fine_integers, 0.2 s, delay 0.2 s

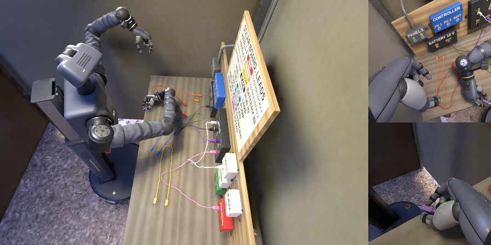R 314 143 12, -59 -29 -76, -42 91 -2, 7, tips 17 32 124, 16 64 125, 6 43 73, -10 40 65, -21 39 59. L 385 291 361, -6 -25 -97, -97 26 -1, 24, tips 16 -20 125, 15 -74 126, 6 -43 74, -10 -40 66, -22 -39 59. Base. Camera 246 -743 1116, 22 52 -83, 95 -32 5
31354,14266,1239,5227,-23875,2139,686,1675,3166,12356,1578,6376,12513,611,4329,7307,-984,4025,6525,-2141,3945,5860,38481,29063,36104,17842,-23225,2408,2391,1570,-1981,12484,1531,-7420,12559,649,-4324,7388,-979,-4036,6584,-2153,-3909,5947,0,0,0

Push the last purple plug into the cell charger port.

31306,14207,1031,5233,-23871,2142,254,1490,3442,12473,1559,5999,12547,600,4374,7309,-970,3997,6558,-2122,3951,5862,38495,29047,36100,17841,-23225,2403,2429,1557,-1991,12484,1525,-7406,12560,649,-4329,7401,-988,-4033,6562,-2132,-3914,5954,-1,0,1
